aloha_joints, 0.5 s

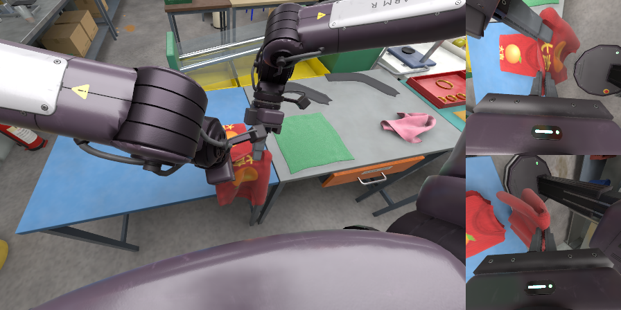R joints 129 37 -129 109 -63 59 74, 363 -132 231, -51 26 -82, -85 0 53, 6. L joints 125 16 -100 130 -62 1 114, 354 -54 232, 33 -26 -91, -94 1 -34, 6. Torso joints 714. Base. Camera 125 -17 613, 54 -12 -83, -22 -98 0
[2.183, 0.271, -1.753, 2.262, -1.081, 0.018, 1.993, 0.05, 2.257, 0.650, -2.252, 1.909, -1.108, 1.030, 1.290, 0.05, 0.714, 0.000, 0.000, 0.000]

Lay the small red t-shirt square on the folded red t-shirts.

[2.155, 0.258, -1.778, 2.261, -1.071, -0.026, 1.990, 0.04, 2.195, 0.662, -2.214, 1.897, -1.141, 0.988, 1.268, 0.04, 0.713, 0.000, 0.000, 0.000]
